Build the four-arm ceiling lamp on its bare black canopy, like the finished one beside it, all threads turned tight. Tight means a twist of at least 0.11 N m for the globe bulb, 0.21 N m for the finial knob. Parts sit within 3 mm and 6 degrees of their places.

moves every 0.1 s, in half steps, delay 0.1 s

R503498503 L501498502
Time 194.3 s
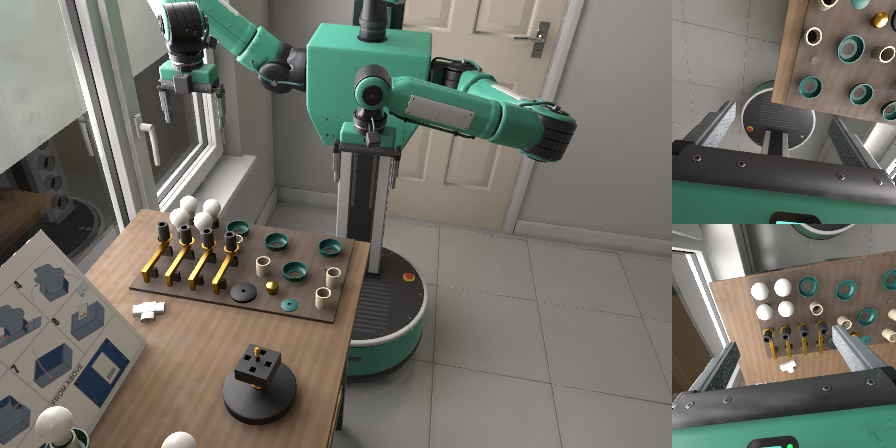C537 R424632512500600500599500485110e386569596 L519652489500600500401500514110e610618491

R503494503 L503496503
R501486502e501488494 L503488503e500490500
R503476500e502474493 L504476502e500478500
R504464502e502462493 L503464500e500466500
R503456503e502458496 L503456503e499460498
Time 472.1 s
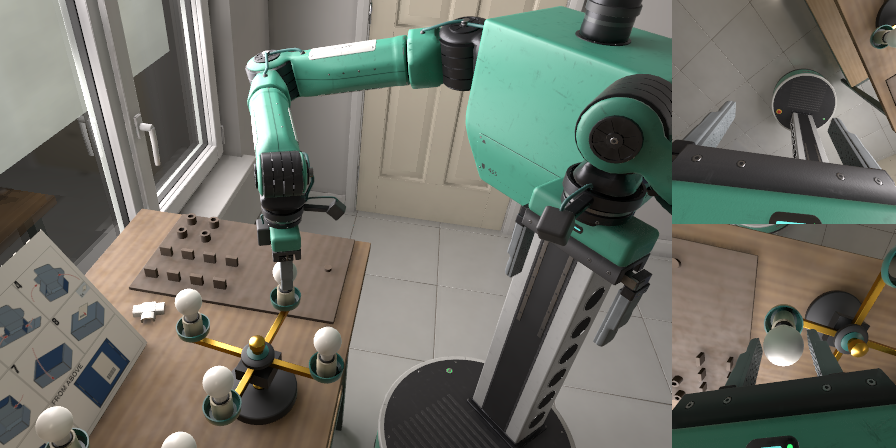C537 R482663424500600501529501404054e469606516 L565602352500600500444500583110e638572300

R503498503500424500500
R503498503500452500487
R501498502500478500500
hold
hold
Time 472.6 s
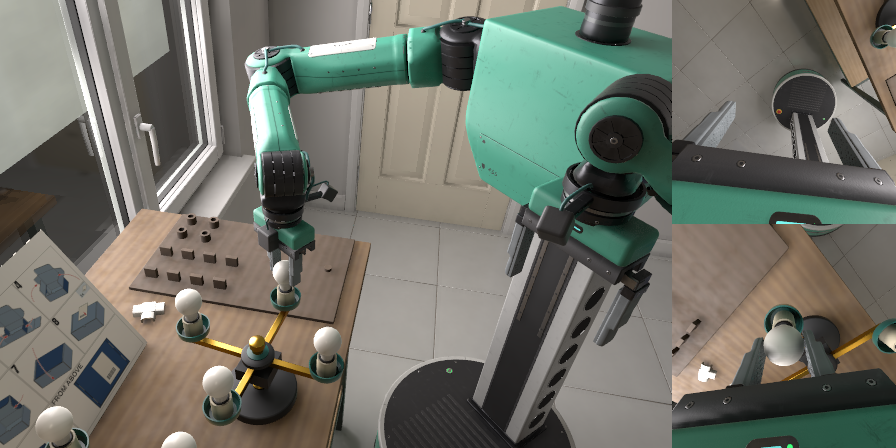C537 R482663424500600500572501430044e468604517 L565602352500600500444500583110e638572300

R501498502500508500495
R501498502500544500500
R501498502500584500500
R501498502500604500500e502508499
R501498502500606500500
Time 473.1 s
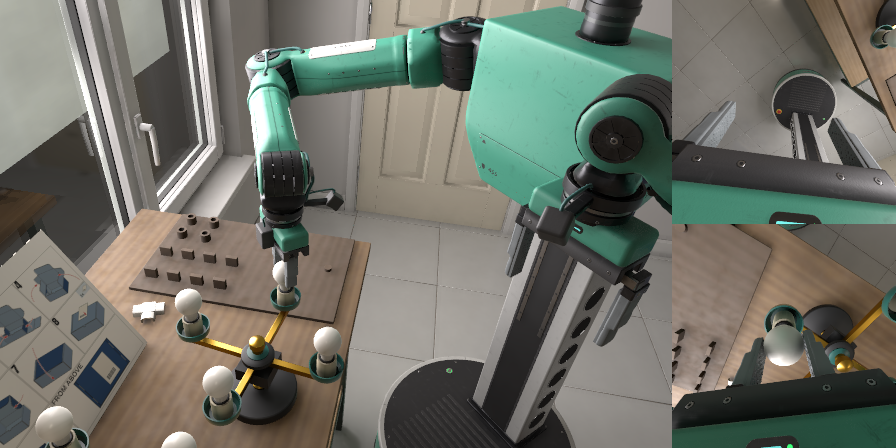C537 R482663424500600500538500408044e469605517 L565602352500600500444500583110e638572300

R501498502500606500500
R501498502502608499500
R501500502502608499500
R501500502502608499500
R501500502502608499500
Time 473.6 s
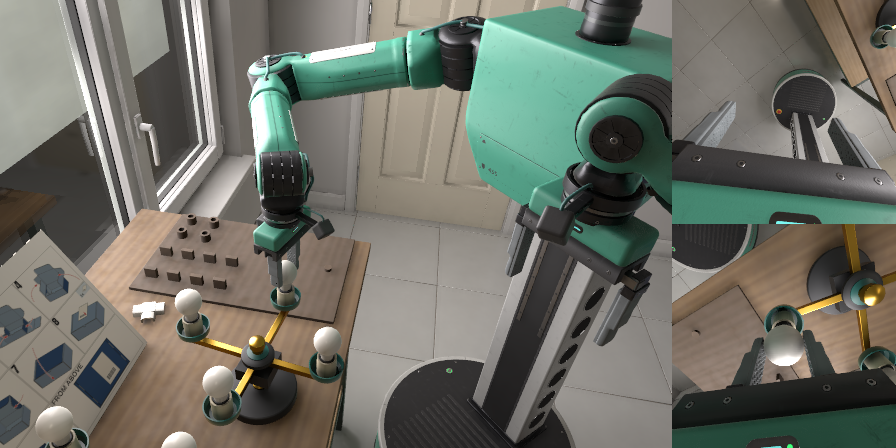C537 R482663424500600500445500417044e470608517 L565602352500600500444500583110e638572300

R501500502502608499500
R501500502502608499500
R501500502502608499500
R501500502502608499500e502510496
R501500502502608499500
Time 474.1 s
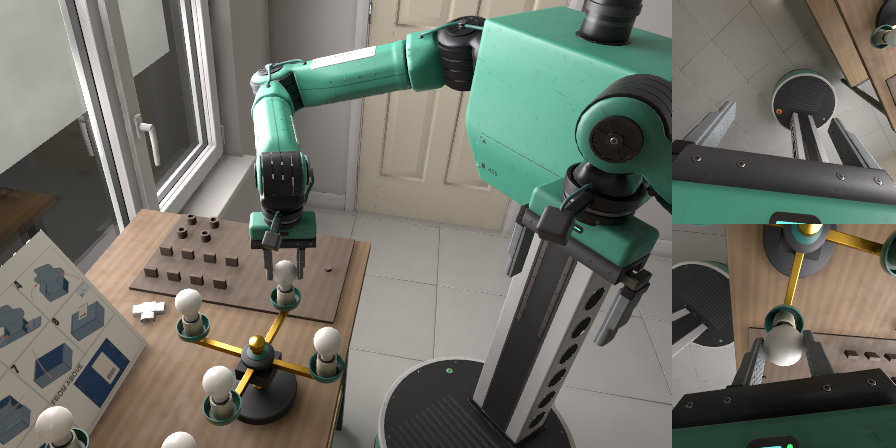C537 R482663424500600500400500500044e471613517 L565602352500600500444500583110e638572300

R501500502502608499500
R501500502500608500500
R501500502500606500500
R501500502499606498500
R501500502500608500500
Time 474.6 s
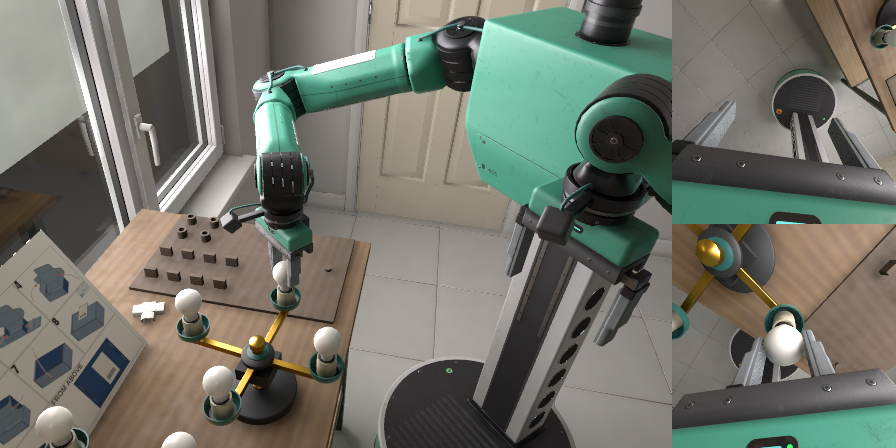C537 R482663424500600500444500583044e472617517 L565602352500600500444500583110e638572300

R501500502500608500500
R500500503500608500500
R500500503500608500500
R500500503500608500500
R500500503500608500500
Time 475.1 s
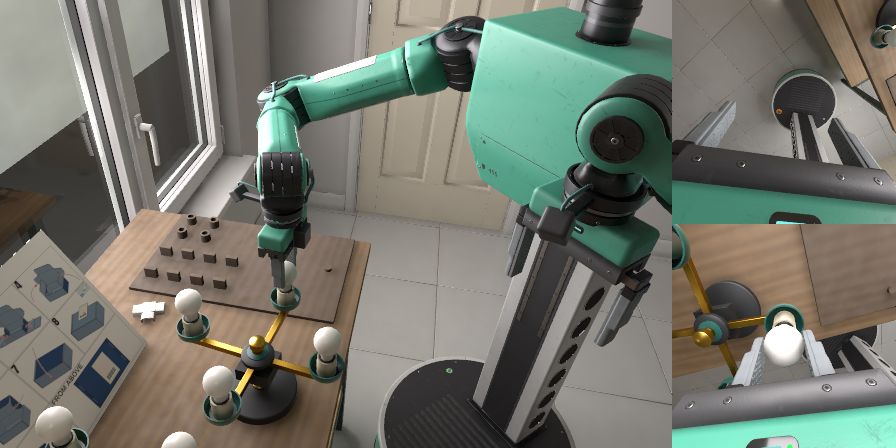C537 R482663424500600500538501592044e474622517 L565602352500600500444500583110e638572300

R500500503500608500500
R500500503502602499500e508518494
R500500503502578499500
R500500500500550500500
R500500500498524501500
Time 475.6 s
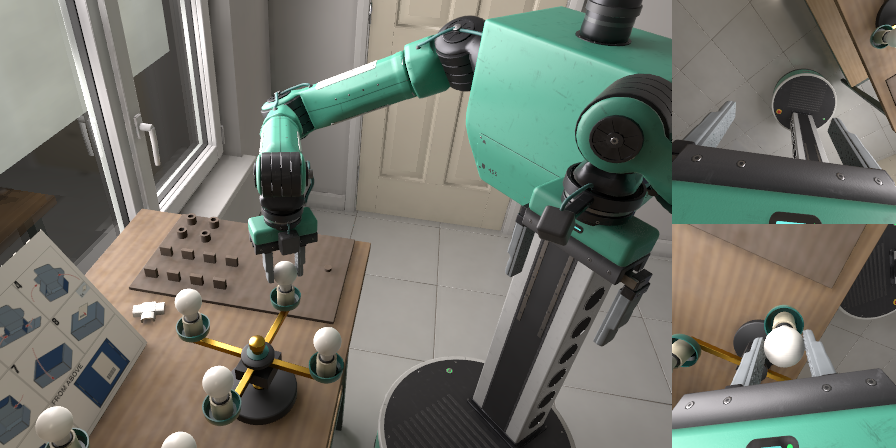C537 R482663424500600500594500535045e476627516 L565602352500600500444500583110e638572300

hold
R500500500500502500500
hold
R500500500500502500511
hold
hold
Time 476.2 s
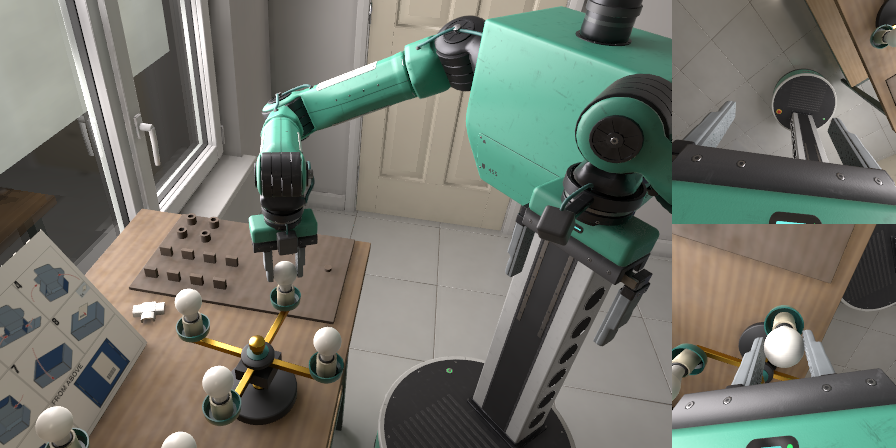C537 R482663424500600500596500528045e477628516 L565602352500600500444500583110e638572300

hold
R504494502498498501500
R503482503500494500500
R500468503500490500500
R497454505500482500500
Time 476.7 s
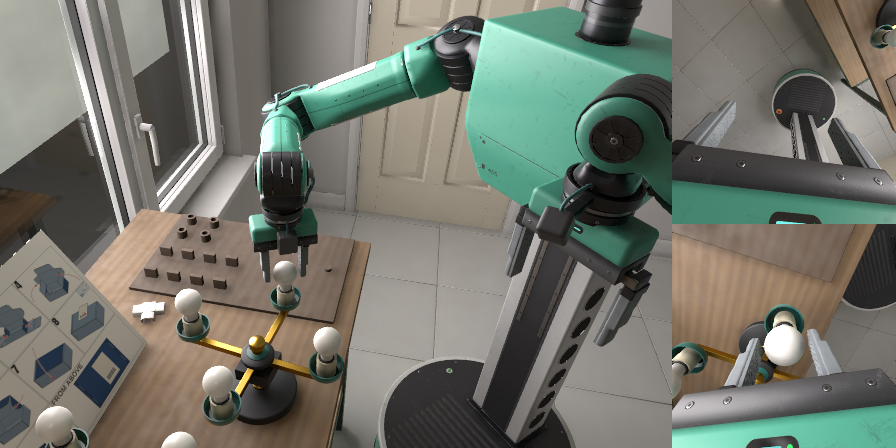C537 R482662424500600500596500529055e477628516 L565602352500600500444500583110e638572300

R496444511500476500521
R492438522500472500500e480444516
R488438533500470500500e477428529
R480444545500468500500e481424544
R478456552499466498500e492442553
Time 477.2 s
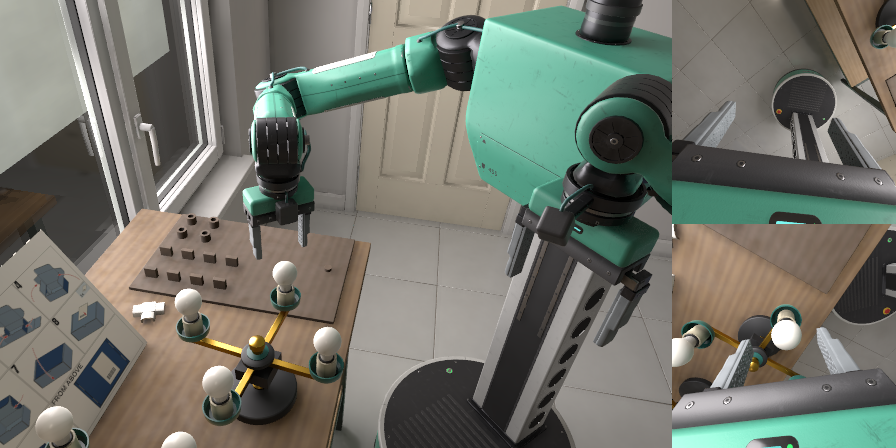C537 R480648428499600500587500549076e472616519 L565602352500600500444500583110e638572300

R476468556499470498500
R479480551500476500500
R483488540500484500500
R490494526500490500500
R496498514500494500500
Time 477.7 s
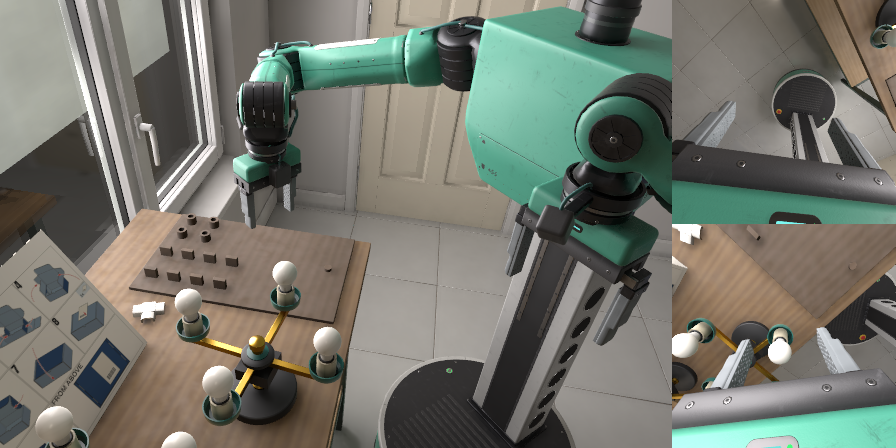C537 R474641441500600500573500569076e473607532 L565602352500600500444500583110e638572300

hold
hold
hold
hold
hold
